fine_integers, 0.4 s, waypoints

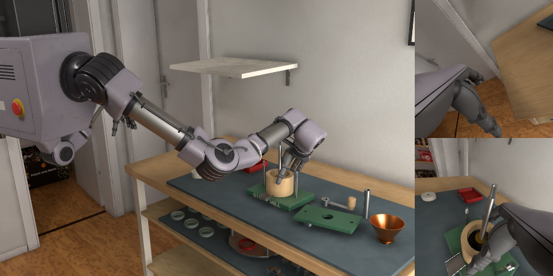R 536 -463 98, -14 40 -91, 94 33 0, 96, tips 15 -12 123, 26 104 125, 5 106 126, -11 40 67, -27 37 59. L 556 281 150, 0 0 -100, -100 0 0, 96, tips 15 12 123, 26 -105 124, 5 -106 125, -16 -106 122, -40 -102 103. Base. Camera -636 -1012 641, 77 55 -30, 57 -82 -5
53557,-46345,9806,-15966,-22534,-3529,9600,1472,-1208,12303,2579,10420,12487,500,10574,12552,-1127,3979,6651,-2699,3736,5947,55561,28145,15022,-22218,22210,0,9600,1502,1195,12310,2592,-10541,12444,500,-10617,12530,-1612,-10635,12167,-3972,-10202,10319,0,0,0

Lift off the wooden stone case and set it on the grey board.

53558,-46345,9806,-15966,-22533,-3532,8450,1479,-258,12451,2517,9505,12501,500,9726,12550,-1116,3980,6640,-2666,3679,6021,55554,28144,15021,-22221,22209,3,9600,1500,1195,12310,2592,-10540,12444,500,-10617,12531,-1612,-10635,12167,-3972,-10201,10319,-13,-8,-5
